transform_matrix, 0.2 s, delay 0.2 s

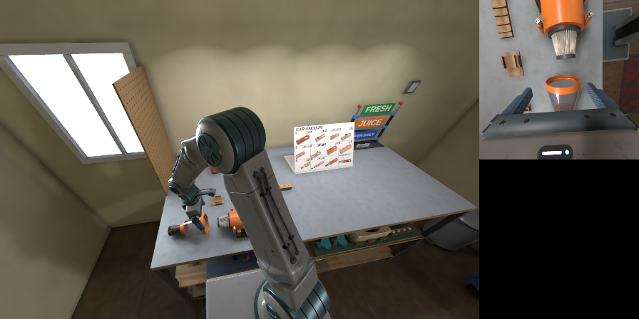R 409 234 889, 0 -16 -99, -100 2 0, 110. Base. Head -10 40. Camera 7 136 1528, 75 -13 -64, -17 -99 0
matrix: -0.019 -1.000 -0.003 0.409 -0.986 0.019 -0.164 0.234 0.164 0.000 -0.986 0.889; gripper: 0.110
base: 0.000 0.000 0.000
head: -0.171 0.701

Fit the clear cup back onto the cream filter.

matrix: -0.032 -0.999 -0.005 0.404 -0.986 0.033 -0.162 0.235 0.162 0.000 -0.987 0.879
head: -0.172 0.701
